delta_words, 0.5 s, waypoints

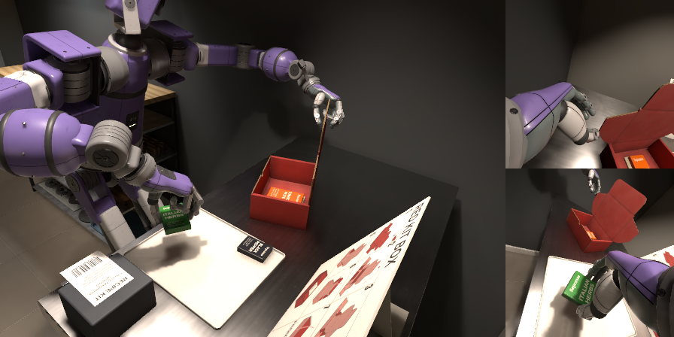R -146 459 569, 0 100 0, 91 0 41, 50, tips 15 12 124, 24 77 125, 7 77 125, -10 42 57. L 252 375 957, -16 64 -75, -98 0 20, 26, tips 15 -27 124, 24 -67 125, 6 -67 125, -10 -40 66. Base. Camera 558, 3 50 86, 100 -5 0

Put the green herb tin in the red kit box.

R right 46 up 11 away 35 ccw 8 close 15t501516498i499492499m500492498r500501499 Lt500500500m500500500r500500500
